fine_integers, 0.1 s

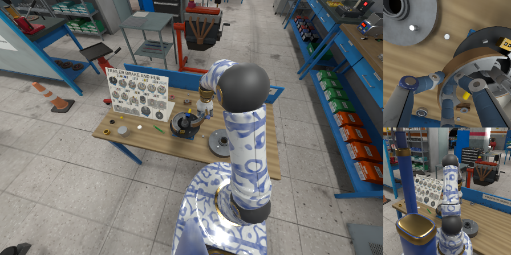R 465 211 978, 1 -1 -100, 16 99 0, 0, tips 0 -12 145, 4 3 145, -4 4 146. Base. Head 14 59. Camera 6 168 1598, 50 13 -85, 25 -97 0
46460,21099,97814,2520,31260,-84,0,0,-1209,14548,406,343,14519,-437,372,14575,0,0,0,2480,10230

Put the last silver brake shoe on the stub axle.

44831,23563,97723,491,31364,-19,3847,0,1635,12530,-2754,-1603,11170,2825,-1634,11108,-4,-17,0,2480,10230
